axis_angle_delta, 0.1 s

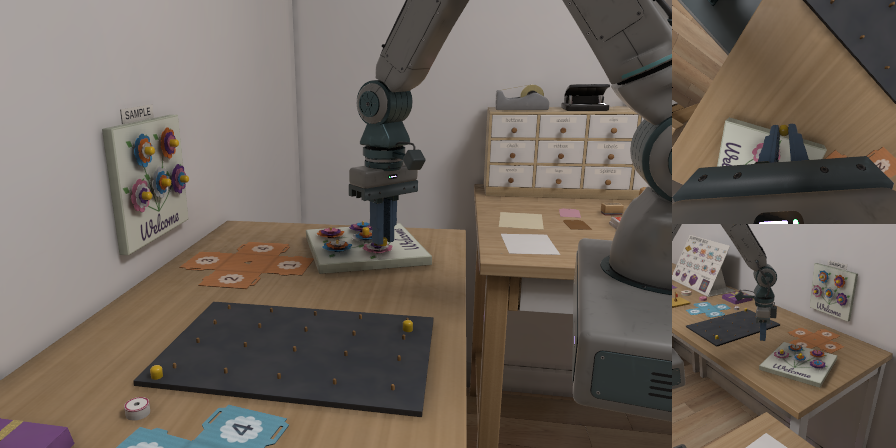R 478 -71 879, 1 0 -100, 58 82 1, 13. Base. Camera 199 814 1175, 37 -89 -28, -93 -38 -2

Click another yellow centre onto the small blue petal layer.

position: 2.6 -4.9 0.1; rotation: -0.22 0.11 0.97 2.1; gripper: 0.0
base: 0.0 0.0 0.0
